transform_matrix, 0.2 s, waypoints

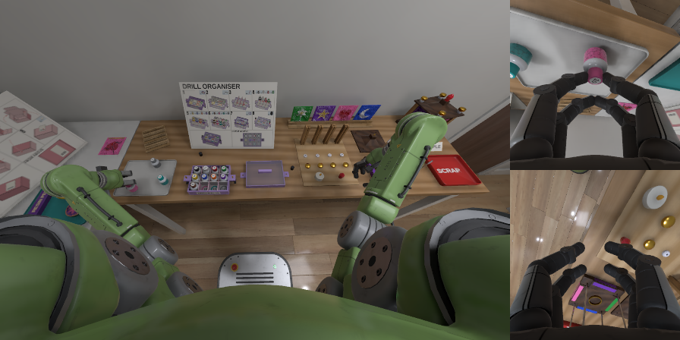R 408 -423 119, 0 0 -100, 88 48 0, 26, tips 18 -21 146, 18 21 147, -18 21 147, -18 -21 147. L 440 523 70, 48 13 -87, -27 96 0, 14, tips 18 15 146, 18 -15 146, -18 -5 143, -18 5 142. Base. Camera 101 -1 685, 53 -1 -85, -2 -100 0
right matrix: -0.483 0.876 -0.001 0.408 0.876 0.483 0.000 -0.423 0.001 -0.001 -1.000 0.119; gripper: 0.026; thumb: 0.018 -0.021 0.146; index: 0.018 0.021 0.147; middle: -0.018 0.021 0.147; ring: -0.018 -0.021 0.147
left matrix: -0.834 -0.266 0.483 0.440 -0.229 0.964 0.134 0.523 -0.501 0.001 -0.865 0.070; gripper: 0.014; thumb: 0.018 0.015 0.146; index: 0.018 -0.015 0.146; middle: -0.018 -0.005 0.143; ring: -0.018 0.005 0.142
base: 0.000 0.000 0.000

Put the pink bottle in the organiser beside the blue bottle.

right matrix: -0.483 0.876 -0.001 0.408 0.876 0.483 0.001 -0.423 0.001 0.000 -1.000 0.119; thumb: 0.018 -0.021 0.147; index: 0.018 0.022 0.147; middle: -0.018 0.022 0.147
left matrix: -0.828 -0.292 0.478 0.444 -0.252 0.956 0.147 0.518 -0.500 0.001 -0.866 0.102; gripper: 0.000; thumb: 0.018 -0.004 0.137; index: 0.018 0.014 0.132; middle: -0.018 0.013 0.133; ring: -0.018 -0.012 0.133
